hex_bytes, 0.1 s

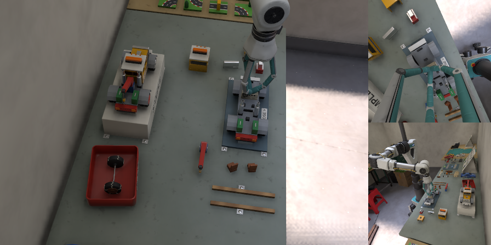R 219 941 855, 0 100 0, 37 0 -93, 0, tips 0 -4 199, 5 3 199, -3 3 199. Camera 1016, 3 79 61, 100 -3 0

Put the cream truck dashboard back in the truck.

8037ED7E2800800800E91800800800800800800800800800
